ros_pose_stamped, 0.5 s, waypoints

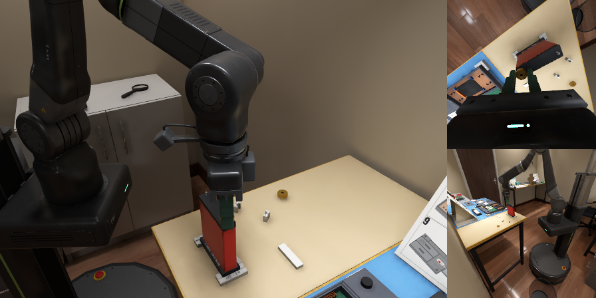R 464 -275 140, 0 0 -100, -2 100 0, 24. Base. Camera 472 -680 504, -2 86 -51, 100 0 -4
pose: {position: {x: 0.4639, y: -0.2751, z: 0.1398}, orientation: {x: -0.008, y: 1.000, z: -0.001, w: 0.001}}
gripper: {position: 0.0238}
base: {forward: 0.0000, left: 0.0000, turn_left: 0.000}

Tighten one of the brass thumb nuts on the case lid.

pose: {position: {x: 0.4639, y: -0.2747, z: 0.1390}, orientation: {x: 0.371, y: 0.929, z: -0.002, w: 0.001}}
gripper: {position: 0.0125}
base: {forward: -0.0002, left: 0.0000, turn_left: 0.000}
